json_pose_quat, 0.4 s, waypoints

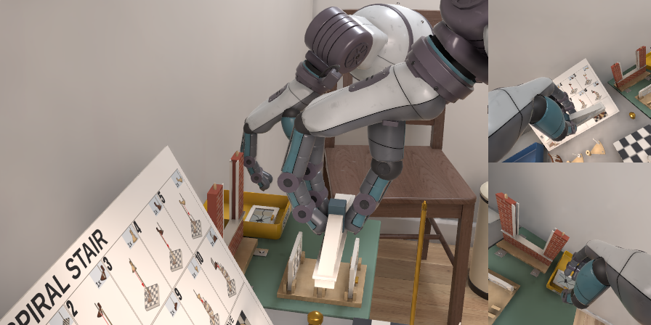R 707 -214 855, -13 1 -99, 99 -4 -13, 30, tips 21 32 153, 34 82 155, 9 82 154. L 584 256 1018, 7 -1 -100, -100 4 -7, 11, tips 22 -42 153, 34 -73 155, 9 -74 155. Camera 555 933 1336, 17 -91 -37, -98 -19 1
{"right": {"position": [0.707, -0.214, 0.855], "rotation": [0.046, -0.721, -0.690, 0.045], "gripper": 0.030, "thumb": [0.021, 0.032, 0.153], "index": [0.034, 0.082, 0.155], "middle": [0.009, 0.082, 0.154]}, "left": {"position": [0.584, 0.256, 1.018], "rotation": [0.024, -0.692, 0.721, -0.027], "gripper": 0.011, "thumb": [0.022, -0.042, 0.153], "index": [0.034, -0.073, 0.155], "middle": [0.009, -0.074, 0.155]}}

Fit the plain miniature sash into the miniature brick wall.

{"right": {"position": [0.632, -0.156, 0.882], "rotation": [0.021, -0.720, -0.693, 0.021], "gripper": 0.024, "thumb": [0.021, 0.034, 0.153], "index": [0.034, 0.080, 0.154], "middle": [0.009, 0.080, 0.154]}, "left": {"gripper": 0.000, "thumb": [0.023, -0.057, 0.149], "index": [0.033, -0.067, 0.153], "middle": [0.008, -0.068, 0.153]}}
